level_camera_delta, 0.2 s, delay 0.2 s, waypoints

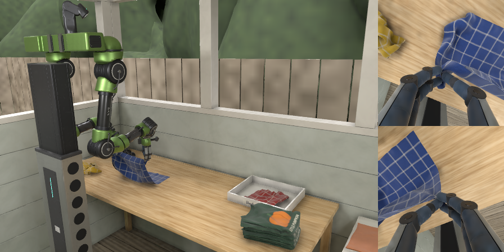R -275 659 1806, 0 100 0, 51 0 -86, 0, tips 0 -5 146, 12 1 147, -12 3 148. L -514 682 1988, 0 100 1, 96 0 -26, 0, tips 0 10 146, 12 -7 147, -12 -4 147. Base. Camera 1659, -1 25 97, 100 2 0

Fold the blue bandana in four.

R499502498500500500501t500510495i500492497m500490495 L499502498500500500500t500489496i500509496m500509496 B500501500
